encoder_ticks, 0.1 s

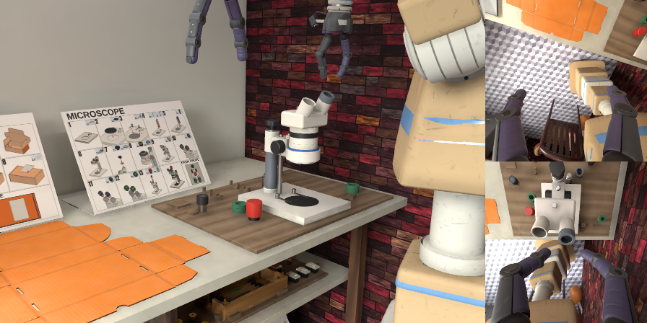R joints 152 31 -123 113 -74 43 -86, 345 -266 383, 6 -3 -100, -35 -94 0, 49, tips 0 -33 146, 0 32 147. L joints 159 24 -136 97 -79 57 -127, 351 291 438, 0 0 -100, 0 -100 0, 126, tips 0 75 146, 0 -74 147. Torso joints 530. Base. Camera -30 933 452, 45 -86 -24, -88 -47 1
3772,2398,647,3332,1204,2535,1068,49,0,-33,146,0,32,147,3857,2322,504,3153,1154,2698,603,126,0,75,146,0,-74,147,530,0,0,2048

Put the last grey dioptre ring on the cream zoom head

3771,2396,647,3331,1204,2535,1067,49,0,-34,146,0,32,147,3855,2321,502,3150,1154,2698,601,126,0,75,146,0,-74,147,530,4,2,2055
